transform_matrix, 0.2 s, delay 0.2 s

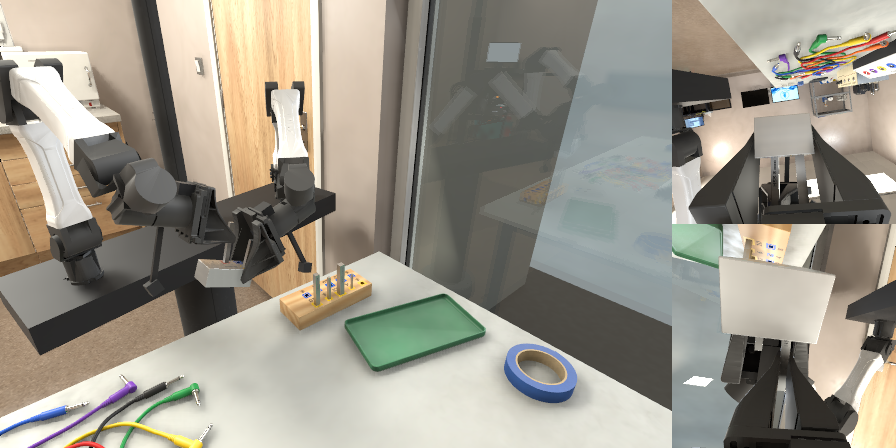R 367 -135 986, 16 92 -36, -99 14 -10, 7. L 387 -133 917, -14 -94 -31, 98 -17 6, 50. Camera 925 -501 1323, -57 70 -43, 77 63 0
right matrix: 0.044 -0.986 0.163 0.367 -0.373 0.136 0.918 -0.135 -0.927 -0.101 -0.361 0.986; gripper: 0.007
left matrix: 0.113 0.983 -0.143 0.387 0.300 -0.171 -0.938 -0.133 -0.947 0.063 -0.315 0.917; gripper: 0.050

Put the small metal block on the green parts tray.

right matrix: -0.005 -0.983 0.183 0.368 -0.420 0.168 0.892 -0.136 -0.907 -0.072 -0.414 0.978; gripper: 0.002
left matrix: 0.113 0.983 -0.145 0.387 0.300 -0.173 -0.938 -0.133 -0.947 0.062 -0.314 0.918; gripper: 0.040
